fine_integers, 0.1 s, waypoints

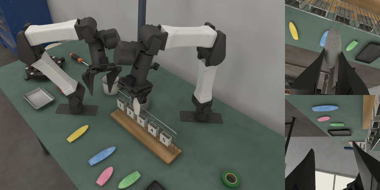R 141 -143 1056, 68 26 -69, -57 78 -26, 75. L 187 9 1069, 23 -24 -94, 60 80 -6, 30. Camera 774 58 1633, -73 -4 -68, -7 100 1
14145,-14350,105582,-8387,21713,-3,7500,18744,897,106883,8760,26884,-2322,3001

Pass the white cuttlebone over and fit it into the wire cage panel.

14180,-14306,105608,-8364,21688,7,7500,18492,1872,106644,9598,26367,-1751,2860
